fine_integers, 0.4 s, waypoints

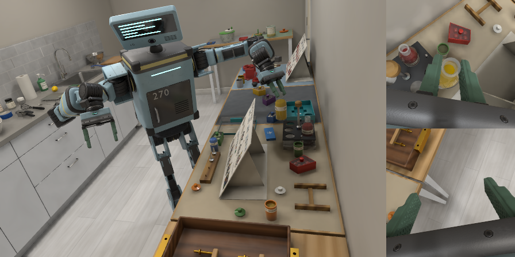R 517 -437 1200, 63 -13 -77, -19 -98 1, 90. L 570 366 1147, 68 -6 -73, -9 -100 -1, 24. Base. Camera 1568 -468 1682, -83 32 -45, 43 88 -17
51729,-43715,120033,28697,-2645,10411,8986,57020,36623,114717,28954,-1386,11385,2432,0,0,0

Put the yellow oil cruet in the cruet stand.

51788,-43775,119967,28703,-2646,10403,8986,51078,45971,109352,29081,-1072,11515,1603,-54,43,1
